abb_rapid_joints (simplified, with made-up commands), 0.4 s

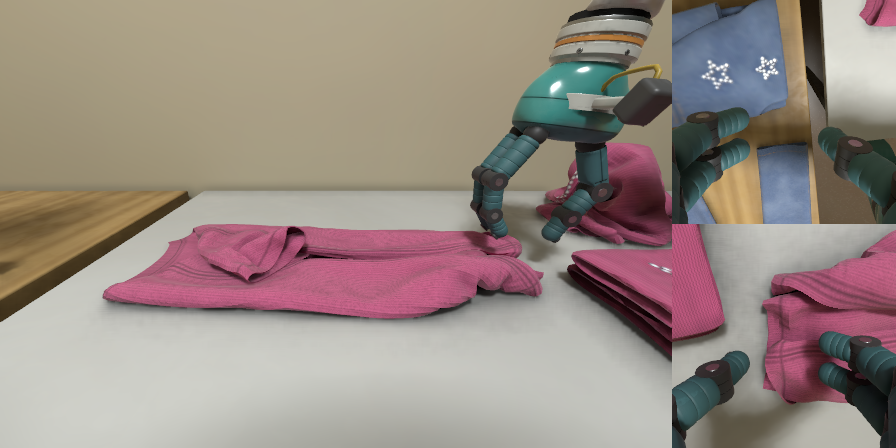R joints 84 71 -56 113 90 -87 -27, 466 -200 57, -1 12 -99, 4 99 12, 45, tips 0 -32 146, 12 31 147, -12 31 147. L joints 114 114 -65 126 -62 100 -59, 342 365 246, 1 0 -100, -19 -98 0, 45, tips 0 32 145, 12 -31 147, -12 -31 146. Torso joints 407. Base. Head 0 23. Camera 192 0 171, 92 0 -39, 0 -100 0
T_ROB_R: MoveAbsJ [83.9,70.7,-55.6,112.8,90.5,-86.6,-27.4], v10, fine, tool0;
T_ROB_R: g_MoveTo 45.5;
T_ROB_R: Set_thumb [0.0,-31.8,145.7];
T_ROB_R: Set_index [11.5,30.8,146.6];
T_ROB_R: Set_middle [-11.5,30.7,146.6];
T_ROB_L: MoveAbsJ [113.9,113.8,-65.4,125.8,-62.2,100.0,-58.5], v10, fine, tool0;
T_ROB_L: g_MoveTo 45.1;
T_ROB_L: Set_thumb [0.0,31.5,145.5];
T_ROB_L: Set_index [11.5,-30.7,146.6];
T_ROB_L: Set_middle [-11.5,-30.6,146.5];
Set_torso [407.0];
Set_base [0.0,0.0,0.0];
Set_head [-0.1,22.8];

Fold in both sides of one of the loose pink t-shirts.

T_ROB_R: MoveAbsJ [91.7,69.2,-55.2,111.1,93.7,-95.2,-20.1], v150, fine, tool0;
T_ROB_R: g_MoveTo 45.3;
T_ROB_R: Set_thumb [0.0,-32.4,145.7];
T_ROB_R: Set_index [11.5,30.5,146.6];
T_ROB_R: Set_middle [-11.5,30.6,146.6];
T_ROB_L: g_MoveTo 45.2;
T_ROB_L: Set_thumb [0.0,32.0,145.6];
T_ROB_L: Set_index [11.5,-31.5,146.4];
